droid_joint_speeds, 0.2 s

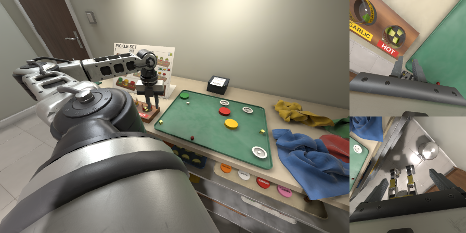R joints 133 40 -102 104 -55 98 -117, 372 -156 316, 0 0 -100, 0 -100 0, 110. L joints 96 120 -96 114 -93 91 56, 204 539 88, 0 0 -100, 88 -47 0, 25. Torso joints 378. Base. Head 63 42. Camera 79 74 439, 34 66 -67, 89 -46 0

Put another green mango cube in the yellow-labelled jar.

[0.00, 0.00, 0.00, -0.01, 0.00, 0.01, 0.00, 0.00, -0.08, -0.06, -0.16, 0.37, -0.08, -0.19, 1.52, 0.77, -0.003, 0.000, 0.000, 0.00, 0.00, 0.00]
